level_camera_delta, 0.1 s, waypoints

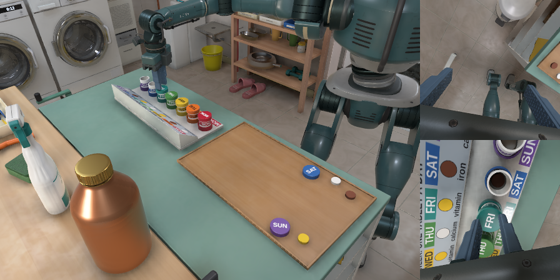R -192 519 982, -1 100 2, 39 -1 92, 27. L 516 361 411, 0 100 0, -89 0 45, 110. Base. Camera 596, -3 62 79, 100 5 0

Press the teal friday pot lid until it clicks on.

R500523501 B500500500
